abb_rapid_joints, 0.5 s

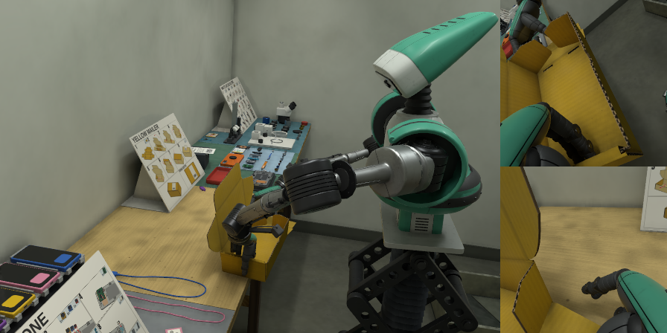R joints 9 58 -32 112 65 -29 39, 440 -145 850, -3 67 -74, 100 5 0, 96, tips 15 -11 123, 23 103 125, 6 106 125, -10 40 67, -22 39 59. L joints 97 46 -127 99 -52 31 113, 423 117 828, 0 2 -100, -2 100 2, 6, tips 13 -29 125, 23 -48 124, 6 -51 123, -9 -43 53, -22 -42 51. Torso joints 297. Base. Camera 205 1251 1540, 18 -92 -33, -97 -21 6
T_ROB_R: MoveAbsJ [9.2,58.4,-32.4,112.0,64.9,-28.5,38.8], vmax, fine, tool0;
T_ROB_R: g_MoveTo 96.0;
T_ROB_R: Set_thumb [15.1,-11.2,123.3];
T_ROB_R: Set_index [23.4,103.2,125.1];
T_ROB_R: Set_middle [6.3,106.1,125.2];
T_ROB_R: Set_ring [-10.0,39.7,66.5];
T_ROB_R: Set_little [-21.6,39.2,59.4];
T_ROB_L: MoveAbsJ [97.4,46.2,-127.3,99.0,-52.3,31.2,113.2], vmax, fine, tool0;
T_ROB_L: g_MoveTo 5.8;
T_ROB_L: Set_thumb [13.3,-28.8,124.6];
T_ROB_L: Set_index [22.5,-48.3,123.7];
T_ROB_L: Set_middle [6.0,-51.0,123.2];
T_ROB_L: Set_ring [-9.5,-43.2,53.2];
T_ROB_L: Set_little [-22.4,-42.1,50.6];
Set_torso [297.5];
Set_base [0.0,0.0,0.0];

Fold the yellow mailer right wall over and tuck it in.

T_ROB_R: MoveAbsJ [9.1,58.1,-32.6,111.7,64.7,-28.3,38.7], vmax, fine, tool0;
T_ROB_R: Set_thumb [15.3,-12.2,123.4];
T_ROB_R: Set_index [23.8,106.8,123.6];
T_ROB_R: Set_middle [6.4,106.0,125.3];
T_ROB_R: Set_ring [-10.0,39.7,66.1];
T_ROB_R: Set_little [-21.5,39.3,60.1];
T_ROB_L: MoveAbsJ [100.7,43.1,-131.1,100.6,-60.8,27.5,126.1], vmax, fine, tool0;
T_ROB_L: g_MoveTo 0.4;
T_ROB_L: Set_thumb [16.3,-46.9,119.5];
T_ROB_L: Set_index [21.8,-45.4,122.4];
T_ROB_L: Set_middle [5.7,-47.6,121.5];
T_ROB_L: Set_ring [-9.9,-43.2,56.6];
T_ROB_L: Set_little [-22.1,-42.2,50.4];
